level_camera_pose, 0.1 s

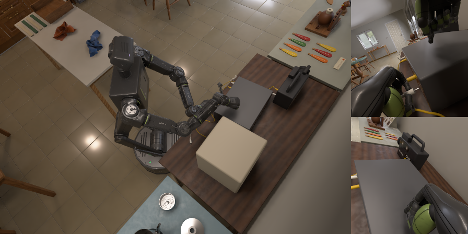R 205 1375 829, -1 97 24, 100 0 3, 0, tips 21 44 80, 17 48 124, 6 44 75, -10 41 66, -22 39 60. L 81 1472 855, 46 89 7, -56 35 -75, 0, tips 15 -36 105, 19 -56 109, 7 -45 63, -10 -44 55, -22 -42 50. Base. Camera 1501, -12 87 48, 99 14 0
R551844457499597524600500503000t500500500i500500500m500500500r500500500l500500500 L520868464546589507444535425000t500500500i500500500m500500500r500500500l500500500 B500500500

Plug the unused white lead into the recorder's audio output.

Rl500500501 L521868463546589507444535425000t503487492i502512492r500500499
